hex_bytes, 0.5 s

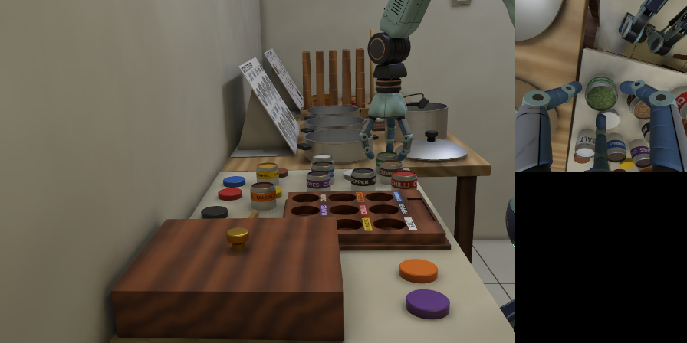R 303 313 1229, 0 100 0, -38 0 -92, 65, tips 0 -41 147, 35 20 147, -35 20 147. Base. Camera 367, -2 27 96, 100 6 0

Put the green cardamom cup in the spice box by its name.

800800872800800800C8180089B7D973178F7B88C678E7B8800800800
